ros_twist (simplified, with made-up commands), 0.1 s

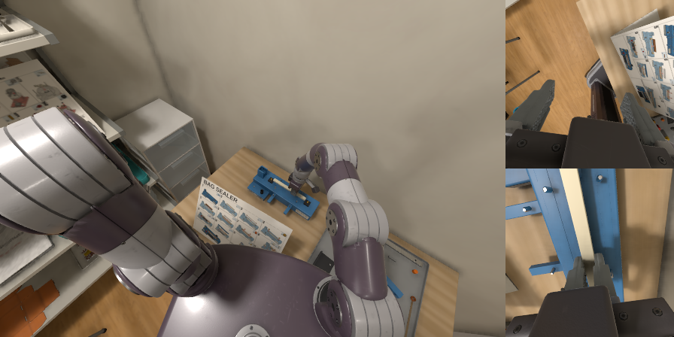R 517 -86 94, 0 0 -100, 90 -44 0, 15. L 172 412 391, 0 1 -100, 48 -88 0, 94. Base. Camera 15 18 905, 59 13 -80, 22 -97 0

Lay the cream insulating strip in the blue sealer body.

right_twist: {linear: {x: -0.008, y: -0.007, z: -0.030}, angular: {x: 0.00, y: 0.00, z: 0.00}}
right_gripper: {position: 0.000}
left_twist: {linear: {x: 0.000, y: 0.000, z: 0.000}, angular: {x: 0.00, y: 0.00, z: 0.00}}
left_gripper: {position: 0.094}
cmd_vel: {linear: {x: 0.000, y: 0.000}, angular: {z: 0.00}}
